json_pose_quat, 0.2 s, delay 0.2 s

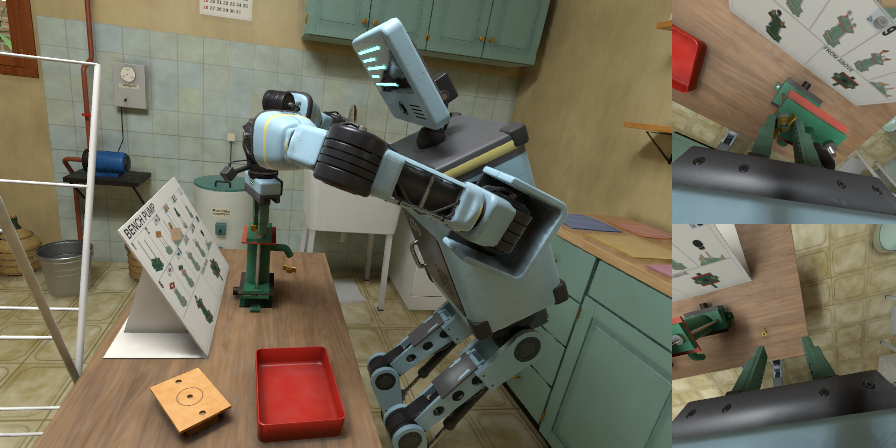R 492 -263 271, 0 0 -100, 0 -100 0, 50. L 522 31 214, 0 -1 -100, 35 -94 1, 24. Base. Camera 512 928 537, -18 -93 -32, -98 15 11
{"right": {"position": [0.492, -0.263, 0.271], "rotation": [0.001, -1.000, 0.002, -0.001], "gripper": 0.050}, "left": {"position": [0.522, 0.031, 0.214], "rotation": [0.007, 0.984, 0.178, -0.003], "gripper": 0.024}, "base": [0.000, 0.000, 0.000]}

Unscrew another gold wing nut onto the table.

{"left": {"position": [0.526, 0.038, 0.214], "rotation": [0.006, 1.000, 0.005, -0.003], "gripper": 0.039}}
